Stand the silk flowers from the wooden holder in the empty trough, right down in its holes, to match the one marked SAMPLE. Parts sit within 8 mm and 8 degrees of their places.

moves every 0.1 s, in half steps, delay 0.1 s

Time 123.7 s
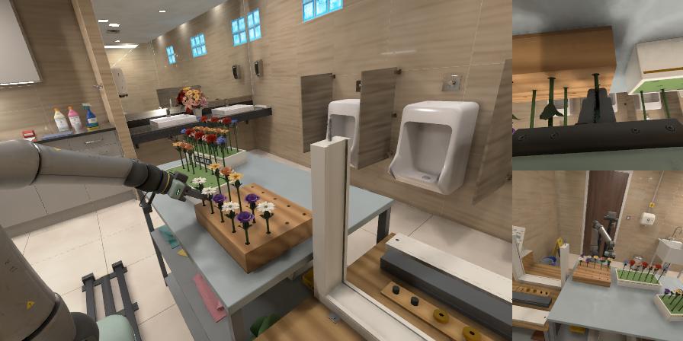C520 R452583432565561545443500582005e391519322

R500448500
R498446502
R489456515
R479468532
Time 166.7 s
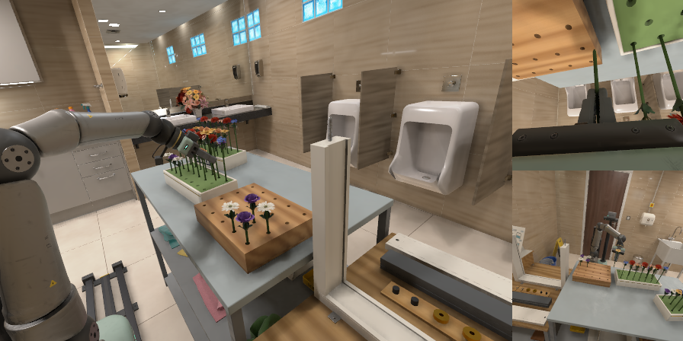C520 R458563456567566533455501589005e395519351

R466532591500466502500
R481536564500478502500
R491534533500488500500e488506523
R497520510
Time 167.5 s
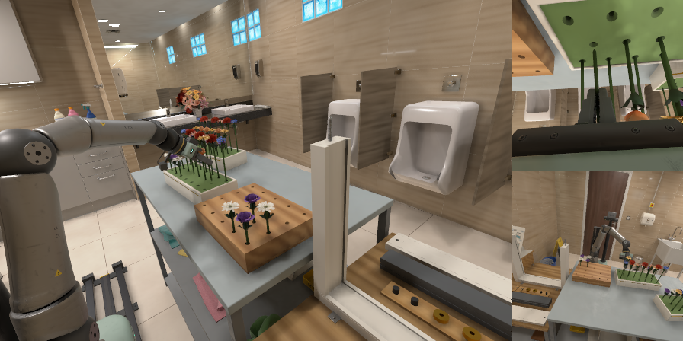C520 R451571474558567547437501578005e392522360

R500524500
R500534500
R500542500
R500546500
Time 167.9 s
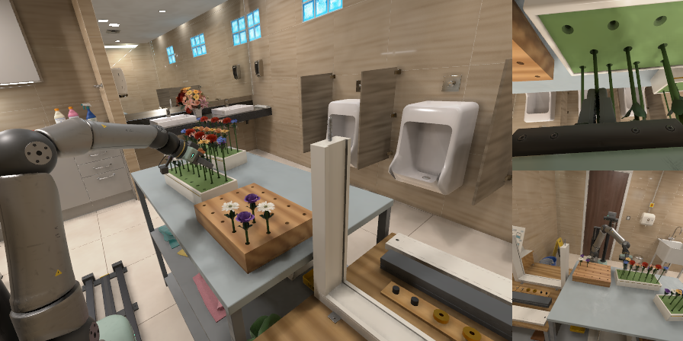C520 R451577474558567547437501578005e391522361

R500542500
R500532500502500502500
R500520500
R500510500
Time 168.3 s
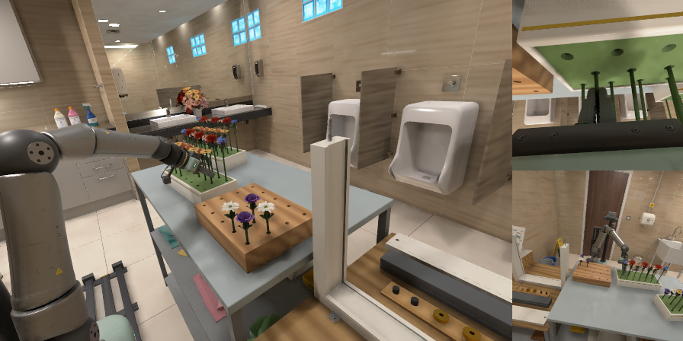C520 R452585474558567547437500578005e390522363

hold
hold
R500500500500500500523
hold
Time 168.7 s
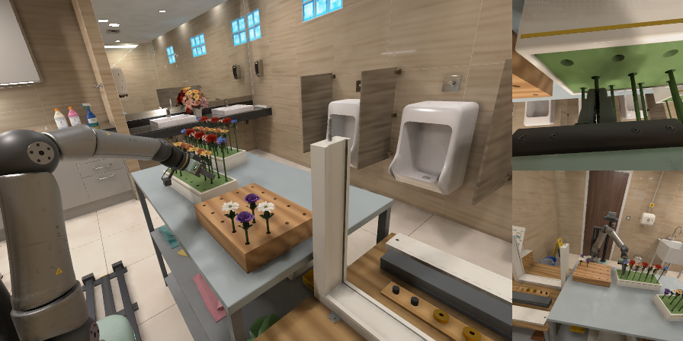C520 R452586474558566547437500578007e390522363

hold
R500500500
hold
hold
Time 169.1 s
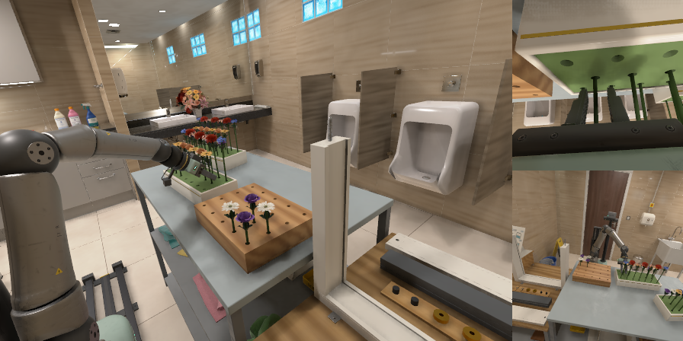C520 R451586474558567547437500578028e390522363

R491488493
R480478482
R478472472
R481472461
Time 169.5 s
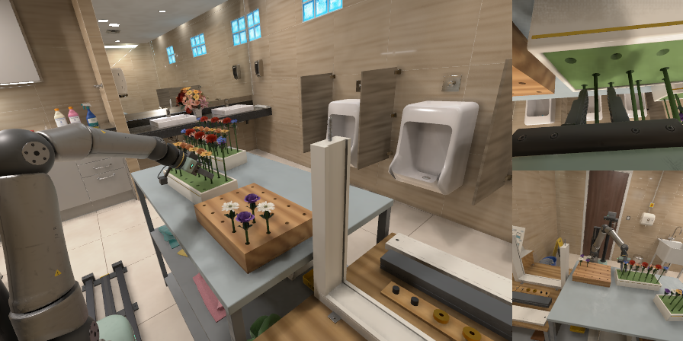C520 R448582470558566547437500578028e391521357

R487472437500502498500
R492474410502502498500
R505480395502502498500
R515488392500504500500
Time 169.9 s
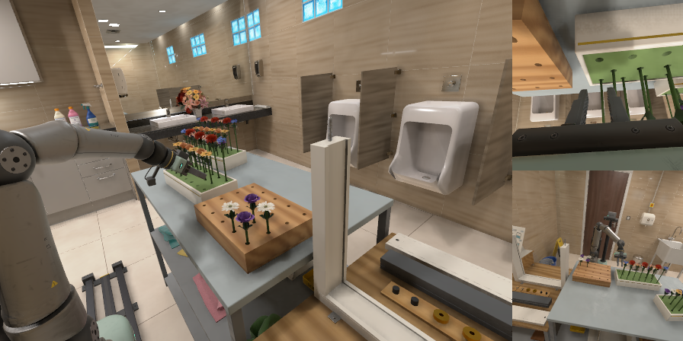C520 R447576452560565547438500578028e400518336

R523496394500504500500e555512391
R527500391e553522389
R531504391498502500500e545530392
R533504393498504500500e535536395
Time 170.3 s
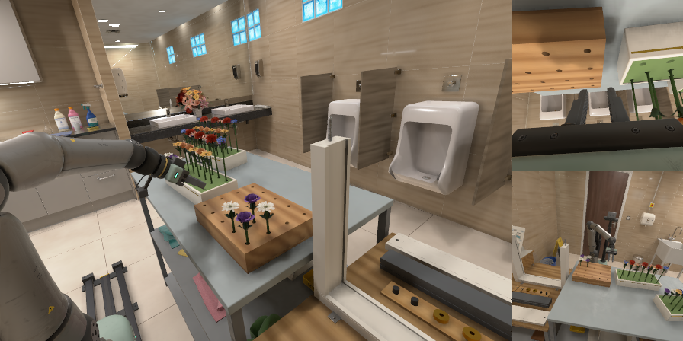C520 R452576428561565546439500579028e411523311

R535506395e529542395
R535508393498504500500e521550396
R537508394e515556398
R539508396e510562401
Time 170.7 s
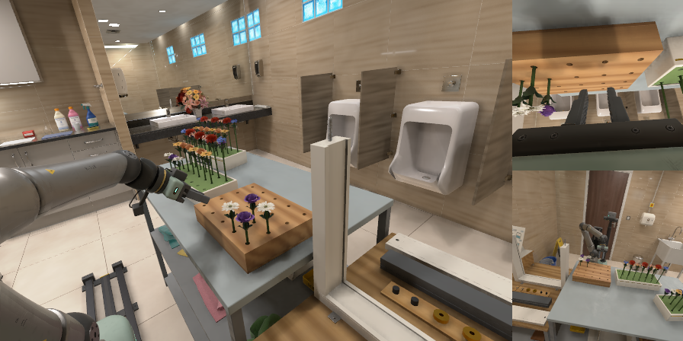C520 R459577404561565545441500581028e416534288

R544510398500504500500e502566405
R548512402e497570414
R554512409500504498500e494568424
R561514421502502498500e495562438
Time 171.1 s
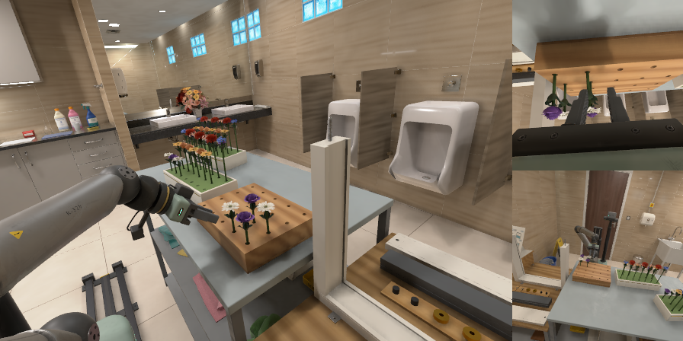C520 R470579382563564544443500582028e416550268

R568520444504502496500e498546458
R571524466e506526479
R558526493502502498500e514506501
R541528511e517490515
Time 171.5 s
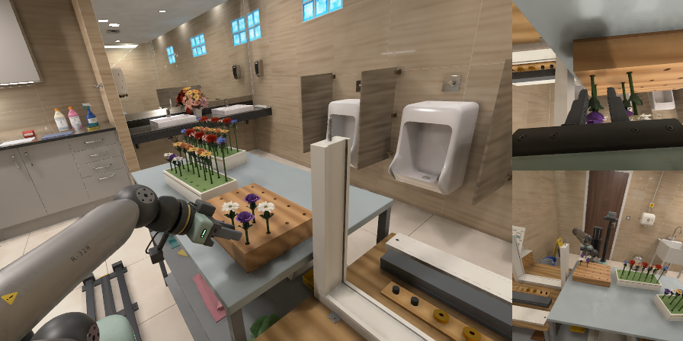C520 R484585374564562545443499582028e417557263

R528526518500500498500e516484519
R521520516e514484519
R513512509e509492511
hold
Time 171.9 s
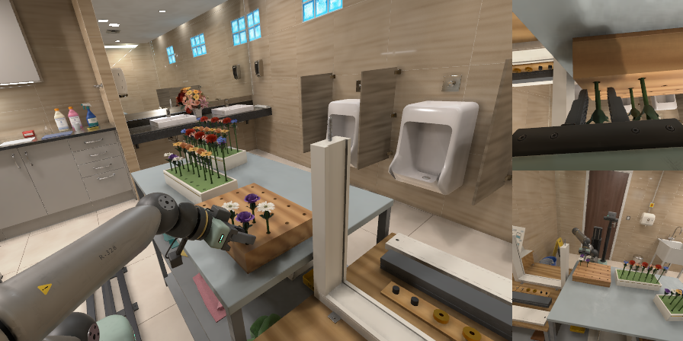C520 R489589377565562545443500582028e420554266

hold
hold
R500500500500500500472
hold
hold
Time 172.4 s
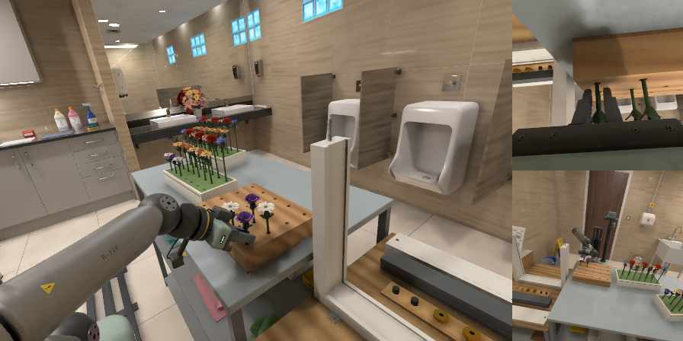C520 R489589377565562545443500582005e420554266

hold
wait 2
R500484500
R500468500
R500460500e502498504
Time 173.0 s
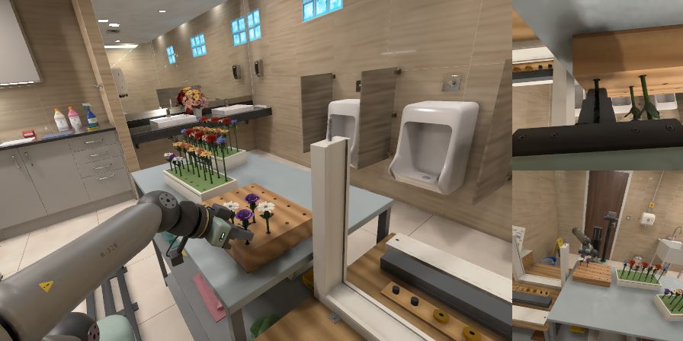C520 R489586377565562545443500582005e420554266

R500454500e504498504
R500448500e503496506
R500444504e503492510
R501432514e508484519
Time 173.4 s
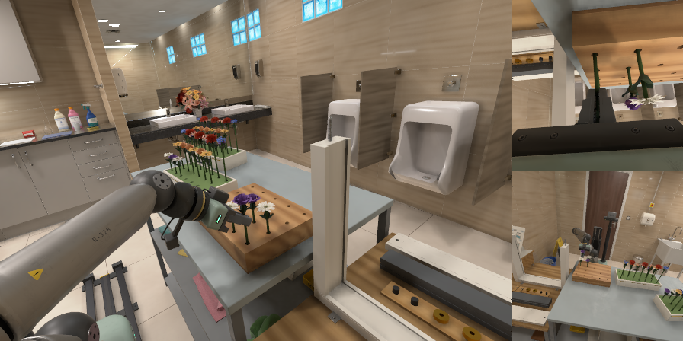C520 R489574377565562545443500582005e421553267

R500422526502500498500e511474529
R500416544502500496500e512462543
R495414561504498496500e513454555
R483432578e510450565
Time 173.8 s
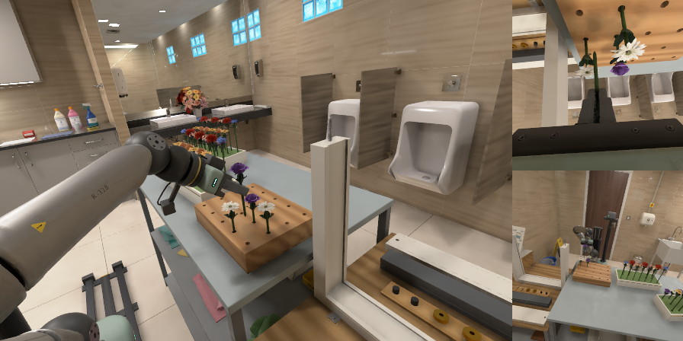C520 R489556387566560546443500582005e424545277

R467456589500496498500e506448570
R456480598500494500500e500452572
R450498597500494502500e496456573
R446512595498494502500e490458573
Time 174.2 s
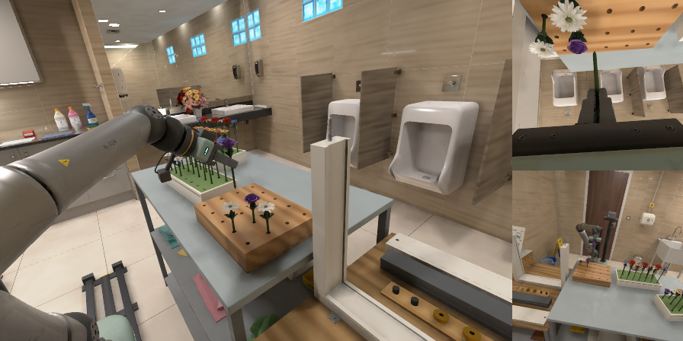C520 R480551408564560548440500580005e424534293

R444520593e484460574
R442524591500496500500e478462576
R442528591e471466579
R441530589500498502500e463468581
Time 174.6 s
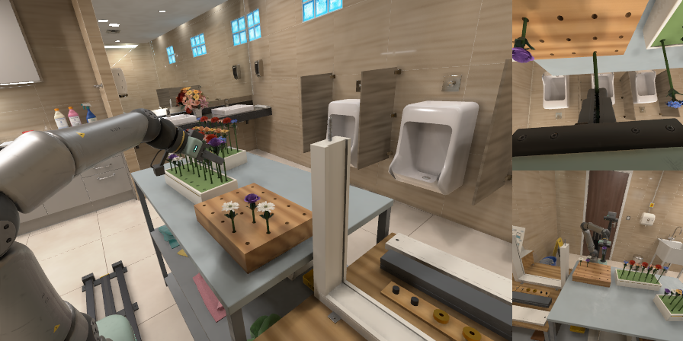C520 R468556428562561549438500578005e419525310

R441534589e457472584
R443534585e451474586
R441536585500498500500e443480587
R445540583
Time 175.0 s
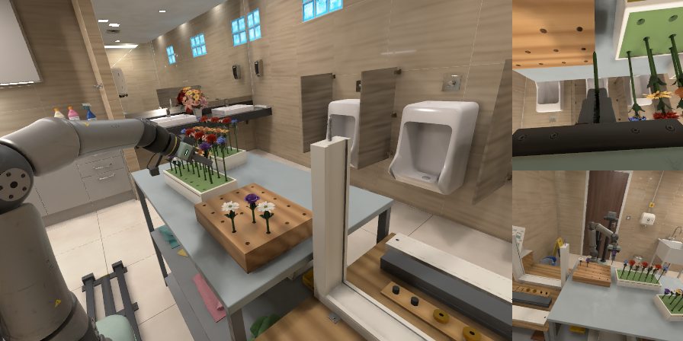C520 R455564448562562549438500578005e408519330

R448542577
R463538555
R480528530
R493516511
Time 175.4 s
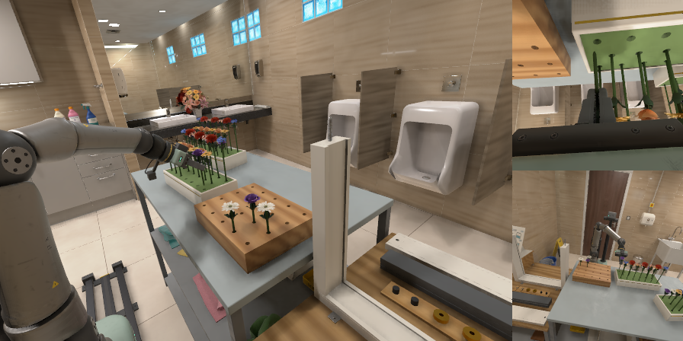C520 R447572461562561549437500578005e397519344

hold
R500500500
hold
R500502500
R500510500
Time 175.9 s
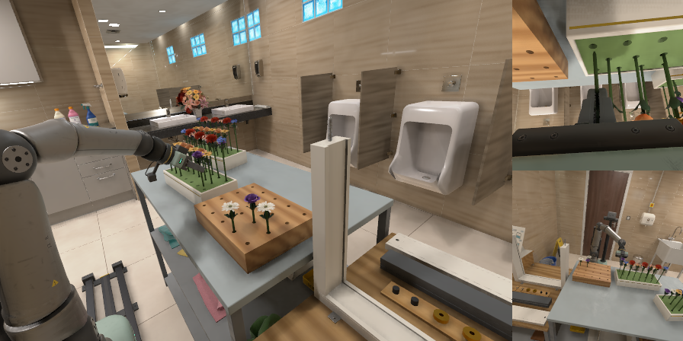C520 R446573461561562549437500578005e396519344

R500522500
R500534500
R500542500
R500546500
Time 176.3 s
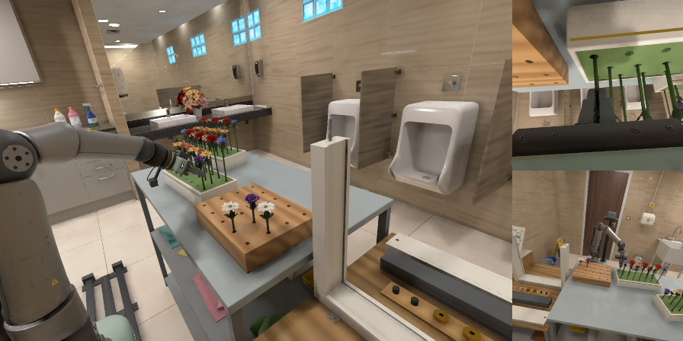C520 R446579461561562549437500578005e395519346

R500544500
R500532500
R500520502
hold
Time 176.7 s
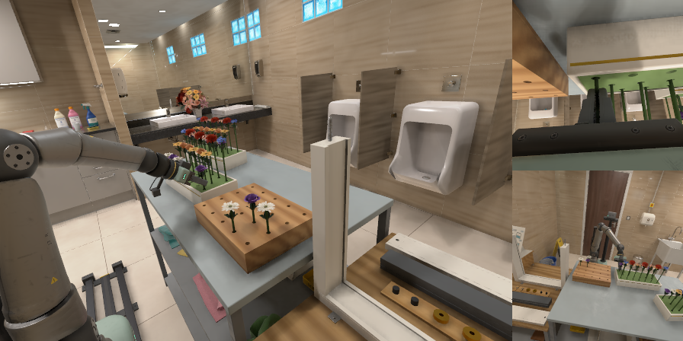C520 R447587461561562549437500578005e393519349

R498504500
hold
R500500502
R500500502500500500523
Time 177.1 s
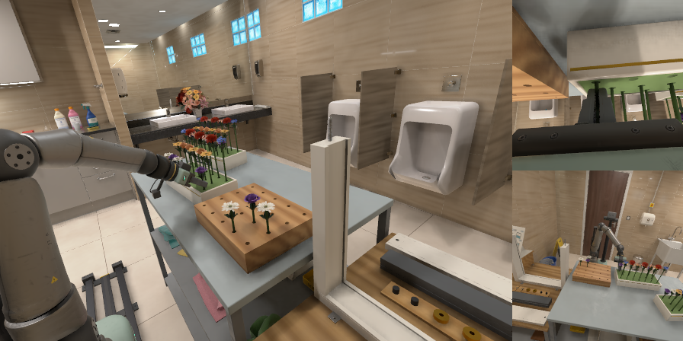C520 R446587461562562549437500578005e393519349

hold
hold
hold
hold
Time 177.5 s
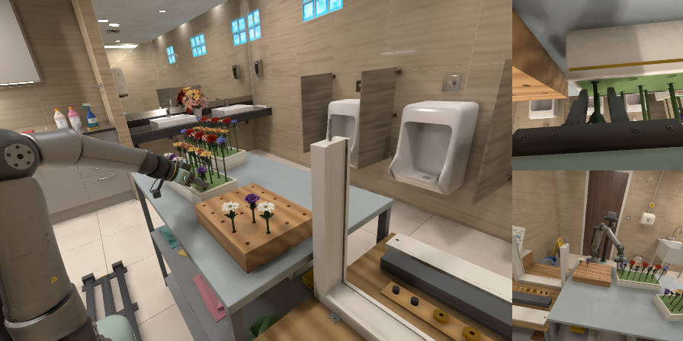C520 R446587461562561549437500578028e393519349

hold
R491488491
R480478482
R480476476
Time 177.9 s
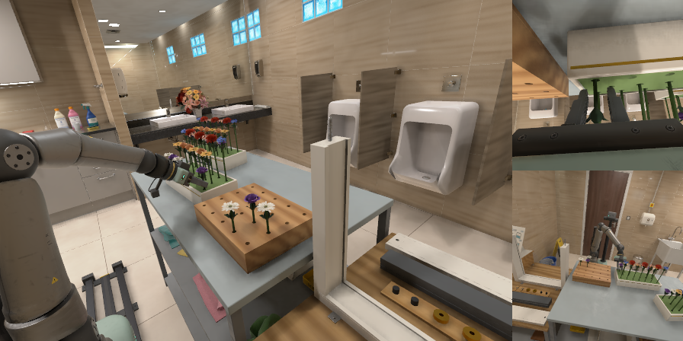C520 R444585459562561549437500578028e395519345

R483480469
R495480442498502502500e557502435
R507482419e579508413
R518484404498502502500
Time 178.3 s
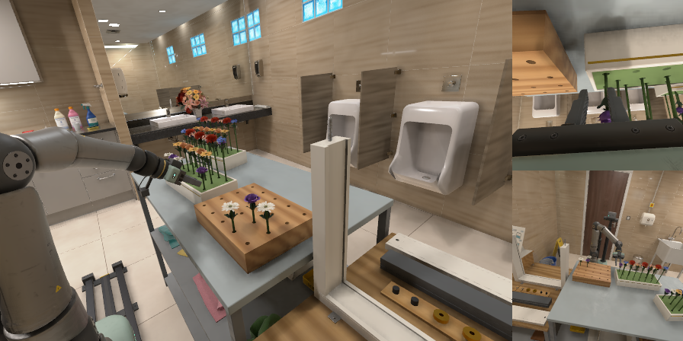C520 R443580447561562549438500578028e407519331

R523486398498502502500
R529490395498504502500e569536394
R533494397e561544394
R540498398e549552395
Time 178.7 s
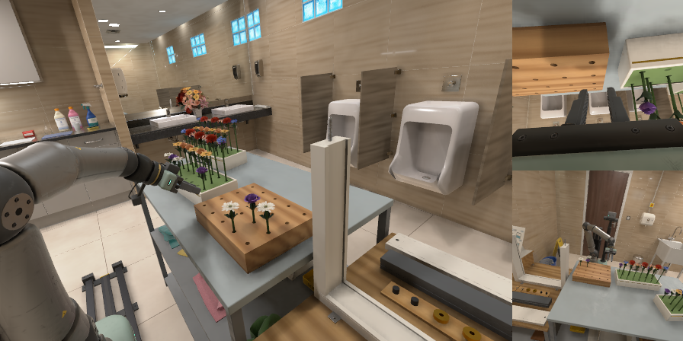C520 R449578424561563547439500579028e423527307

R544500398500502498500e537558394
R546504402e527564397
R550508405500502498500e520568402
R556512409502504498500e510570409
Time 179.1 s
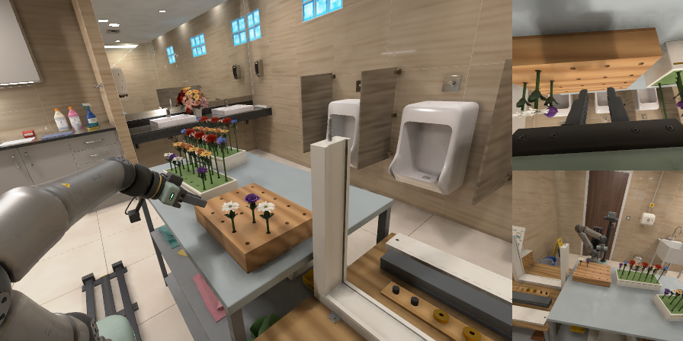C520 R459578402562562547439500580028e430542284

R561514415e503568419
R565520436500506500500e499552444
R565526460498506500500e500530472
R551530490498504500500e506506497
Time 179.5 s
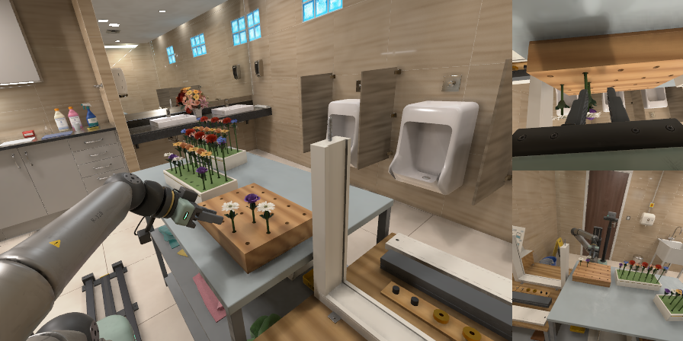C520 R473583388564562546442500582028e430553271

R539530511e511492513
R528526520e512488519
R521520514e509490517
R513510507e507494509
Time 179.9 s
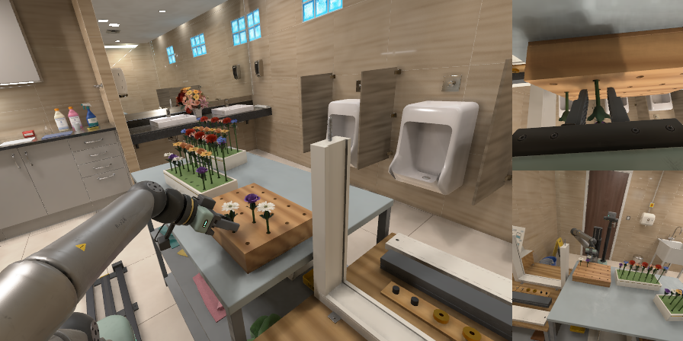C520 R480589391565562545443500582028e433552274

R502504504e502498504
hold
R500500500
R500498500500500500472
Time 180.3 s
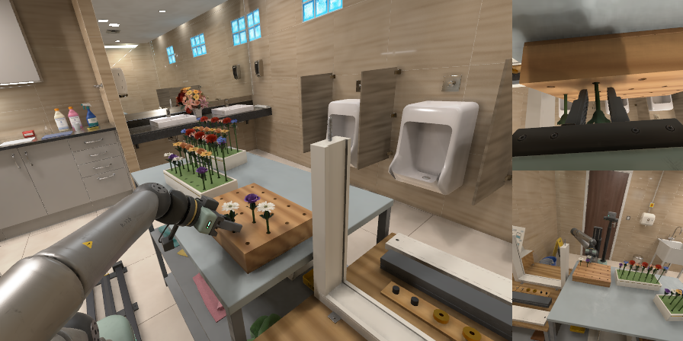C520 R480589391565562545443500582028e433551275

R500500500
hold
hold
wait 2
R500486500
